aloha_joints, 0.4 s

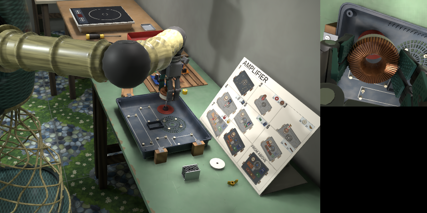R joints 104 41 70 109 96 76 -125, 705 -132 90, 0 0 -100, 17 -98 0, 69. Torso joints 602. Base. Camera 365 -1292 822, 22 80 -55, 98 -21 8
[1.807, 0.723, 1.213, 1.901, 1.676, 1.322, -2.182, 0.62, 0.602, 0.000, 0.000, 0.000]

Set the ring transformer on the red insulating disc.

[1.803, 0.724, 1.208, 1.909, 1.672, 1.317, -2.168, 0.57, 0.602, 0.000, 0.000, 0.000]
